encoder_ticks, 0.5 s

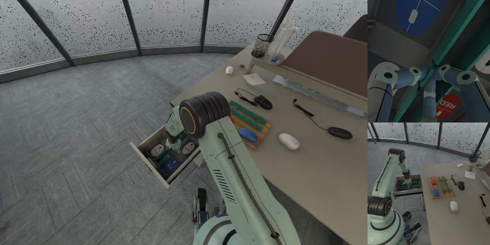R joints -39 53 96 -17 23 0, 350 334 38, -1 1 -100, 58 81 0, 0, tips 0 -10 144, 5 4 142, -5 5 143. Torso joints 146. Base. Head 9 57. Camera 53 221 845, 54 9 -84, 16 -99 0
1608,2653,3142,1854,2305,2043,0,0,-10,144,5,4,142,-5,5,143,146,0,0,2048,2152,2693

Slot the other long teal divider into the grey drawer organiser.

1609,2660,3139,1851,2302,2047,0,0,-5,141,-1,1,138,1,1,139,146,0,0,2048,2152,2693
